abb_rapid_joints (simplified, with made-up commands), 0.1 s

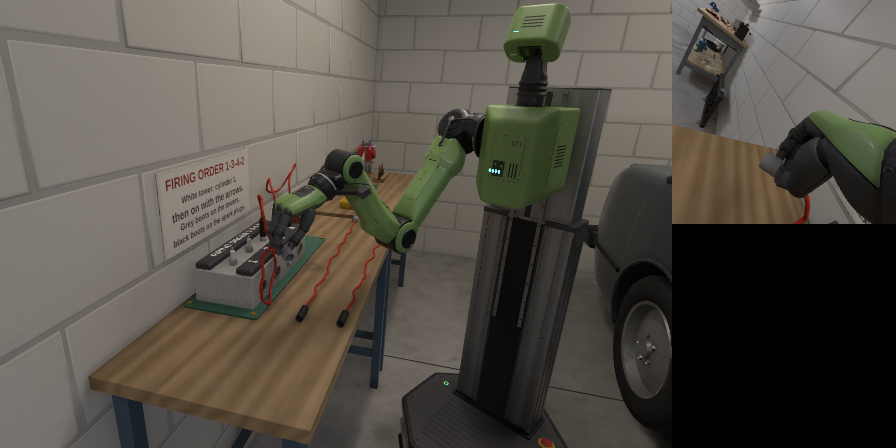R joints 36 3 105 -85 -2, 659 -186 202, 32 -8 -94, 95 1 32, 7, tips 14 37 123, 23 63 125, 7 54 124, -10 43 56. Torso joints 646. Base. Camera 1111 447 516, -65 -69 -32, -74 68 3
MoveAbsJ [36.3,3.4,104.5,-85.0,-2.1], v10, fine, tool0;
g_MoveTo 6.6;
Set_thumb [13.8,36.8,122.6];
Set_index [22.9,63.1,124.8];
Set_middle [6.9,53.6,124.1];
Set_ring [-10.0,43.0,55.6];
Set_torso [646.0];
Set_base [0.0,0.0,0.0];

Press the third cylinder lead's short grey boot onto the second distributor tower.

MoveAbsJ [35.0,8.3,112.7,-91.5,-5.7], v400, fine, tool0;
g_MoveTo 0.0;
Set_thumb [18.0,59.5,112.7];
Set_index [22.0,49.2,120.3];
Set_middle [5.2,43.8,118.4];
Set_ring [-9.9,42.3,56.2];
